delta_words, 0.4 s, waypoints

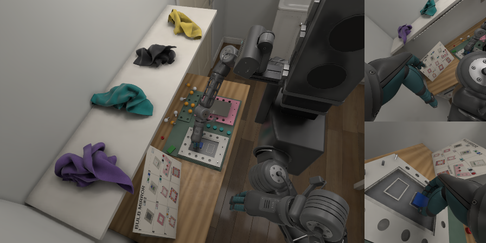R -31 1212 603, -7 100 -6, -35 -8 -93, 35, tips 16 21 124, 24 71 126, 7 72 125, -10 43 56. L 140 675 120, 0 100 0, 93 0 -36, 96, tips 15 12 123, 21 -106 124, 4 -106 125, -13 -107 122. Base. Camera 1250, -9 84 54, 99 11 0

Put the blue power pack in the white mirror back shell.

R right 2 down 2 away 1 tipaway 0 close 15t500513497i499492498m500494498r500500500
